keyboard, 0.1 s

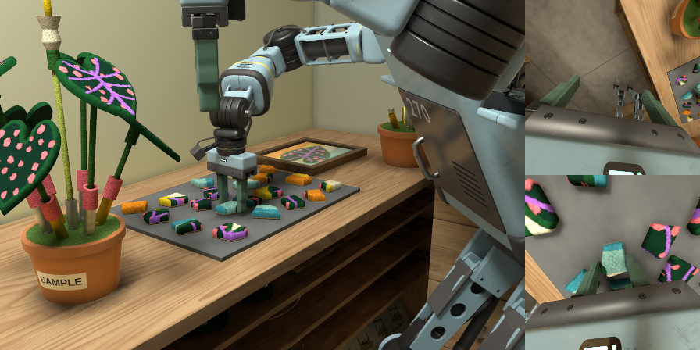R -74 437 1218, 0 100 0, -75 0 66, 46. L -64 97 648, 0 100 1, -13 -1 99, 110. Base. Camera 470, 0 29 96, 100 2 0

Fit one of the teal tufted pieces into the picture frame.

R> r7 x10
